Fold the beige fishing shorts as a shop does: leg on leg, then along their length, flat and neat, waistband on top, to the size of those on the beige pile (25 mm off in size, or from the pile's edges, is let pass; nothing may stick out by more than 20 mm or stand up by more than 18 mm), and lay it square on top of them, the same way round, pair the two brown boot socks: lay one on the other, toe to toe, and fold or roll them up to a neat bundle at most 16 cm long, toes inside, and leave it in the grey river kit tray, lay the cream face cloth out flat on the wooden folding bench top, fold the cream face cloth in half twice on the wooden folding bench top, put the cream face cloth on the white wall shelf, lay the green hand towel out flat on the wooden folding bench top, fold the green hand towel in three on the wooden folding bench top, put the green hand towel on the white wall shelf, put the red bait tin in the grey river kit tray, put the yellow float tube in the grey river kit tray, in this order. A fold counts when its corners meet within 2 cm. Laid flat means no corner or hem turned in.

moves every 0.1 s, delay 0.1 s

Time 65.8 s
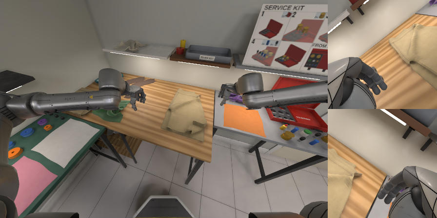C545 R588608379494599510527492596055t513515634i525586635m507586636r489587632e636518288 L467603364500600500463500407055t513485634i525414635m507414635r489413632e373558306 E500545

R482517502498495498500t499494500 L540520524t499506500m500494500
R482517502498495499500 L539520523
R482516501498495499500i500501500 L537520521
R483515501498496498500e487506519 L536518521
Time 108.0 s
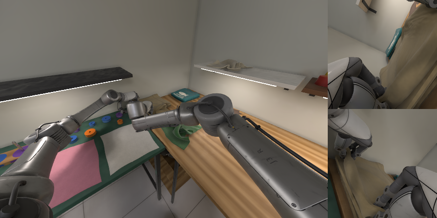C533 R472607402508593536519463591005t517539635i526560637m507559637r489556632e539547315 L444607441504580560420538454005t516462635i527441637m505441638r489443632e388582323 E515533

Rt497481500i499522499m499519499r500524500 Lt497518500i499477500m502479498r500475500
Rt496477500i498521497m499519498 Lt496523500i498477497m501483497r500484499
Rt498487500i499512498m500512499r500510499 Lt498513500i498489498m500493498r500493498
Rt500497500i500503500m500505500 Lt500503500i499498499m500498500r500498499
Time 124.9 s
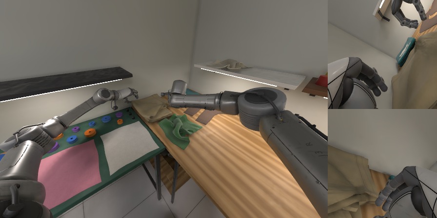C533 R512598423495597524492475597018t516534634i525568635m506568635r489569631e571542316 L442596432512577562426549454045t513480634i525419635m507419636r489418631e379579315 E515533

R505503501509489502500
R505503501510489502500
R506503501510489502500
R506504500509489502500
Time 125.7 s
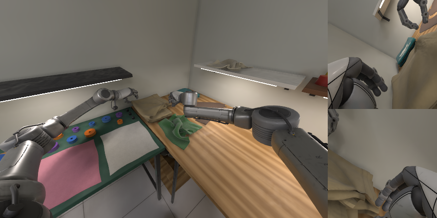C533 R515601426484589543468454583018t516534634i524568635m506568635r489569631e586555313 L442596432512577562426549454045t513480634i525419635m507419636r489418631e379579315 E515533

hold
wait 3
R501499499
R501499500
hold
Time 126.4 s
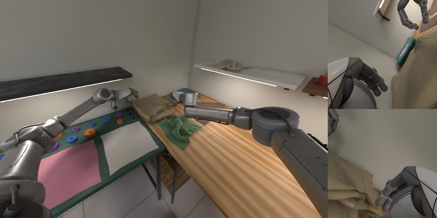C533 R515601426483589543468454582018t516534634i524568635m506568635r489569631e586556313 L442596432512577563426549454045t513480634i525419635m507419636r489418631e379579315 E515533

R500498499
hold
hold
R499501496501498500500
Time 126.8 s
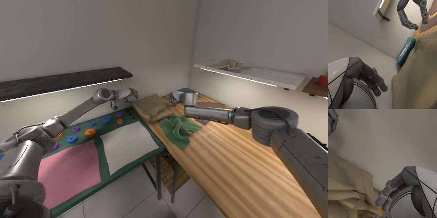C533 R515601426483589543468454583018t516534634i524568635m506568635r489569631e585556313 L442596432512577563426549454045t513480634i525419635m507419636r489418631e379579315 E515533

R497504494501496500500
R495506492501494501500
R493507492501493501500
R493508492501493501500
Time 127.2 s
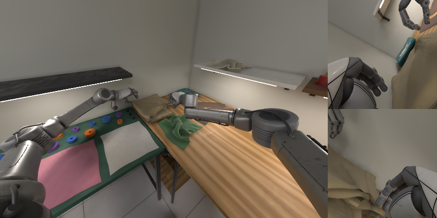C533 R513603425481588543464453580018t516534634i524568635m506568635r489569631e587558313 L442596432512577562426549454045t513480634i525419635m507419636r489418631e379579315 E515533

R493507492501493501500
R494506493501492501500
R495504494502492501500
R495503496501495501500
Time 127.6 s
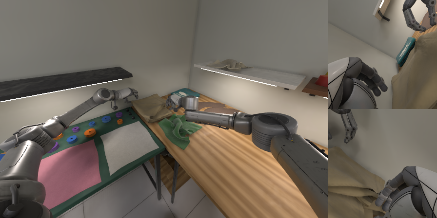C533 R510606422475587542456451575018t516534634i524568635m506568635r489569631e587561312 L442596432512577562426549454045t513480634i525419635m507419636r489418631e379579315 E515533

R494503497500497500500
R492503500
R492502502
R494501503
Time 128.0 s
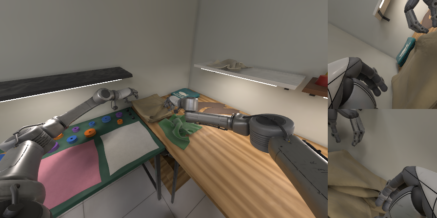C533 R507608421473587541452450572018t516534634i524568635m506568635r489569631e585563313 L442596432512577563426549454045t513480634i525419635m507419636r489418631e379579315 E515533

R494500503
R495500503
R495500503
R496499504t500499500
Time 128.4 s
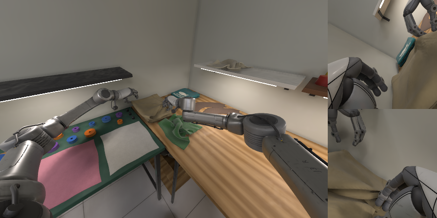C533 R504608423473587541452451572018t516534634i524568635m506568635r489569631e581563314 L442596433512577563426549454045t513480634i525419635m507419636r489418631e379579315 E515533

R496499504
R498500503
R499500501
hold
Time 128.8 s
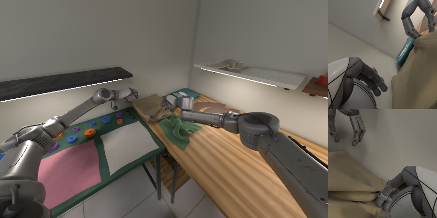C533 R503608425473587541452451572018t516534634i524567635m506568635r489569631e578562315 L442596433512577562426549454045t513480634i525419635m507419636r489418631e379579315 E515533

Rt500499500
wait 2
Rt500503500i500497500m500496500r500497500
Rt501504500i500495500m500495500r500496500
Rm500495500r500496500
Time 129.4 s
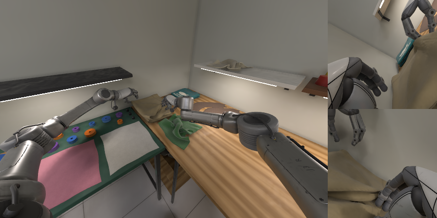C533 R502608426473587541452451572017t516534634i524567635m506567635r489568631e577563315 L442596433512577563426549454045t513480634i525419635m507419636r489418631e379579315 E515533

R500499498t501504500i500495500m500495500r500496500
Ri500495500m500495500r500496500
Rt501504500i500494500m500495500r500495500
Rt501504500i500494500m500495500r500495500
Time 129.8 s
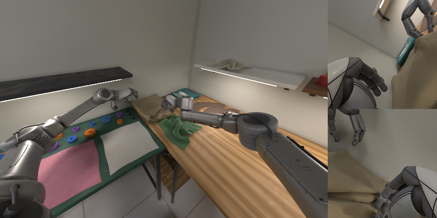C533 R502609426473587541452450572005t517539634i525560636m506559635r489562631e577563315 L442596432512577563426549454045t513480634i525419635m507419636r489418631e379579315 E515533

Ri500494500m500495500r500495500
Rt501504500i500493499m500495500r500495500
Rt501504500m500495499r500495500
Rt501505500m500497500r500495500
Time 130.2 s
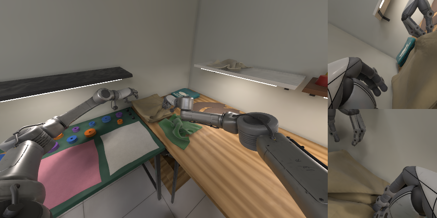C533 R502608426473587541452450572000t517542635i525556636m506554636r489556631e577563315 L442596432512577563426549454045t513480634i525419635m507419636r489418631e379579315 E515533

Rt501507500
Rt501508499
Rt502512496i498493497m500497498
Rt504529487i495484493m499492495
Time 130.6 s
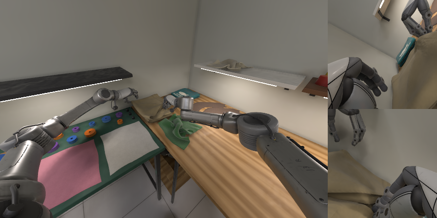C533 R502608426473587541452450572000t517542636i526554636m507552636r489551631e577563315 L442596432512577563426549454045t513480634i525419635m507419636r489418631e379579315 E515533

Rt506543476i493477488m498487492
Rt507545473i492476487m498486492
Rt506541475i491478488
Rt505539476i491476487m498489494
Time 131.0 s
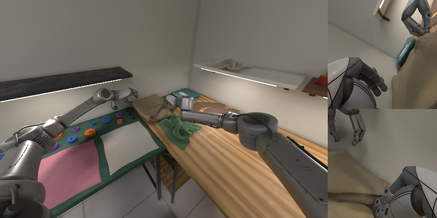C533 R502609426473587541452450572000t519550633i526553635m507548634r489551631e577563315 L442596432512577562426549454045t513480634i525419635m507419636r489418631e379579315 E515533

Rt505538476i491475486
Rt505538476
Rt505536477m500497497
Rt505535477
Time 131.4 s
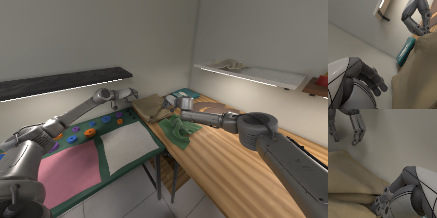C533 R502609426473587541452450572000t519553632i528555636m505541630r489551631e577563315 L442596432512577563426549454045t513480634i525419635m507419636r489418631e379579315 E515533

Rt505535477
Rt505535477
Rt504535478m500499500
Rt504535478
Rt504535478
Rt504534478
Rt504534478
Rt504534478
Rt504534478
R502499499t504534478
R504499500t504534478
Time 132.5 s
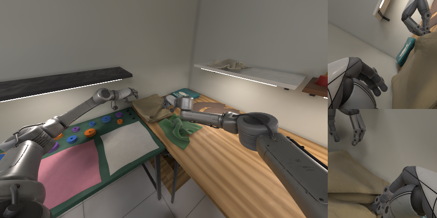C533 R502609426473587541452450572000t519554632i528555636m505540629r489551631e577563315 L442596432512577563426549454045t513480634i525419635m507419636r489418631e379579315 E515533

R506498501t504534478
R508498501t504534478
R509498501t504534478
R508498501t504534478
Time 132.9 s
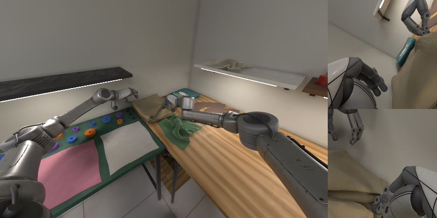C533 R505608427473587541452450572000t519554632i528556636m505540629r489551631e578562315 L442596432512577563426549454045t513480634i525419635m507419636r489418631e379579315 E515533

R507498501t504534478
R505499500t504534478
R503499499t504534478
Rt504534478
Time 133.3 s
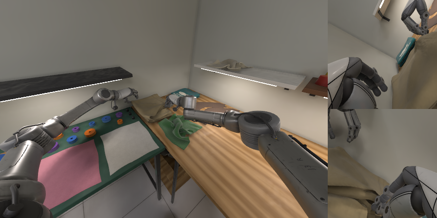C533 R507608428473587541452450572000t519554632i528556636m505540629r489551631e578561315 L442596432512577563426549454045t513480634i525419635m507419636r489418631e379579315 E515533

Rt504534478
Rt498492502i497498499m501514506r500504500
Rt498491502i498500500
Rt504520489i493480492m500501501r500499500
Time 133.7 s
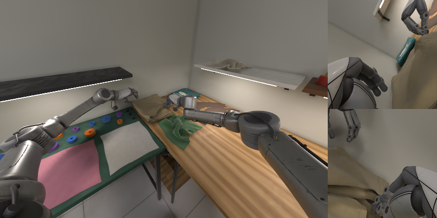C533 R507608428473587541452450572000t519551633i527557636m506546632r489553631e578561315 L442596432512577562426549454045t513480634i525419635m507419636r489418631e379579315 E515533

Rt508537476i491471485m499491495
R500498497t505538476i491470484
Rt505537477i492469484
Rt505536478m499496498
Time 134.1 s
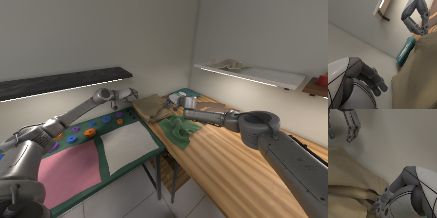C533 R507608428473587541452450572000t519553632i527557637m506543631r489551631e578561314 L442596432512577562426549454045t513480634i525419635m507419636r489418631e379579315 E515533

Rt505535478i490471485
Rt505535478
Rt505535478
Rt498492502i498498499m500511504r500504500
Rt508534477i490471485m499496497r500501500
Rt505536477m499495497r500499500
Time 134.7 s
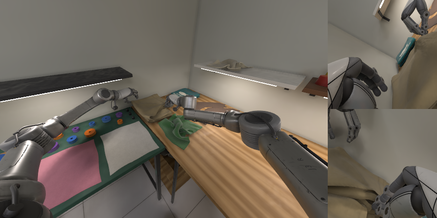C533 R507608428473587541452450572000t519552632i527558637m506545631r489553631e578561314 L442596432512577563426549454045t513480634i525419635m507419636r489418631e379579315 E515533

Rt505536478r500498500
Rt504533478
Rt504532479
Rt504532479
R502498498499502500500t502522487i492477490m500503501r500504501
R503496497497505499500t498499498i496492496m501514504r500509500
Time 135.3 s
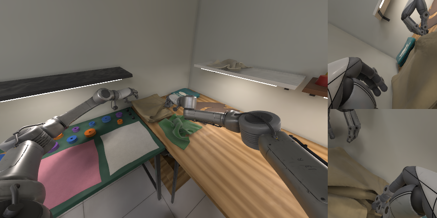C533 R507608428473587541452451573000t520556631i528558637m505542630r489552631e578561314 L442596432512577562426549454045t513480634i525419635m507419636r489418631e379579315 E515533

R505492497496508498500t496480503i498508499m501520505r500513500
R506490496494511497500t496478503i499510500m501524506
R507490496493512496500i500510500m500516504r500510500e488465503 Le503502502
R507491496493512496500i499505499m500508501r500506500
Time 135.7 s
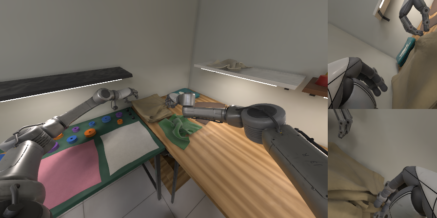C533 R509605427480590538461457581012t516537634i526566636m506564635r489564631e579555315 L442596432512577563426549454045t513480634i525419635m507419636r489418631e379579315 E515533

R506491497494510497500
R504494497495507497500
R503496497
hold
